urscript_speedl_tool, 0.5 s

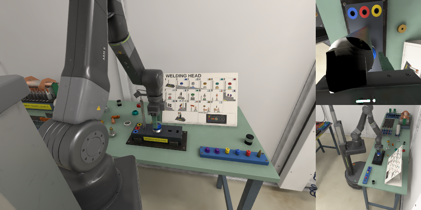R -29 403 587, 0 100 0, 22 0 98, 53. Base. Camera 504, -3 46 89, 100 6 0

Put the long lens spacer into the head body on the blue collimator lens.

speedl(in_tool([0.056, -0.002, -0.181, 0.00, 0.00, 0.00]), a=5)
rq_move(120)
set_base([0.000, 0.000, 0.000])
